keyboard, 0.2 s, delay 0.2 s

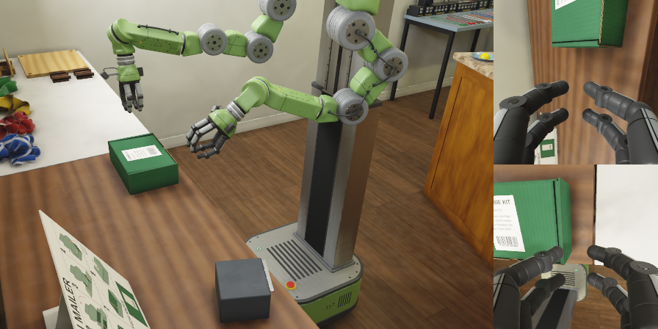R -382 634 1486, 9 98 -17, -48 19 86, 26, tips 18 -21 146, 18 21 146, -18 21 147, -18 -21 146. L -134 647 1211, -71 64 -29, 56 77 31, 16, tips 18 16 147, 18 -16 147, -18 -16 147, -18 16 147. Base. Camera 800, 2 50 87, 100 -3 0

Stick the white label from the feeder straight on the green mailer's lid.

L> x1
